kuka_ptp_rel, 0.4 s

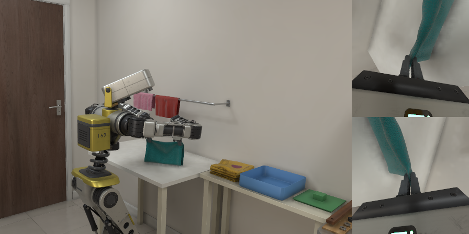R joints 84 26 -87 96 61 -62 -49, 547 -7 157, 49 32 -81, 67 45 59, 5. L joints 98 36 -103 125 60 -99 32, 433 168 158, 49 33 -81, -67 -45 -59, 6. Torso joints 398. Base. Camera -833 -1451 649, 67 73 -16, 74 -67 4

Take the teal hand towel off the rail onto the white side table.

R: PTP_REL {A1 -3.60, A2 5.35, A3 -2.88, A4 8.23, A5 -6.25, A6 1.94, A7 5.12}
R: GRIP(0.0)
L: PTP_REL {A1 -4.86, A2 -4.77, A3 -3.04, A4 2.90, A5 -4.17, A6 -2.05, A7 8.90}
L: GRIP(7.7)
